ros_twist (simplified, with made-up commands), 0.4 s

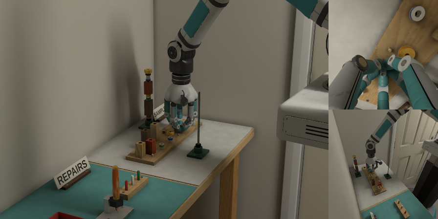R 633 -160 33, 0 0 -100, 96 -29 0, 10, tips 0 -11 146, 11 -3 145, 9 10 146, -9 12 147, -12 -5 146. Camera -236 1257 683, 52 -79 -34, -84 -55 0

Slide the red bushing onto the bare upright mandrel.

twist: {linear: {x: -0.016, y: 0.012, z: 0.185}, angular: {x: 0.00, y: 0.00, z: 0.00}}
gripper: {position: 0.000}
thumb: {thumb_x: 0.000, thumb_y: -0.003, thumb_z: 0.001}
index: {index_x: 0.002, index_y: -0.001, index_z: 0.002}
middle: {middle_x: -0.005, middle_y: 0.002, middle_z: 0.001}
ring: {ring_x: -0.001, ring_y: -0.001, ring_z: 0.000}
little: {little_x: -0.004, little_y: 0.005, little_z: 0.001}
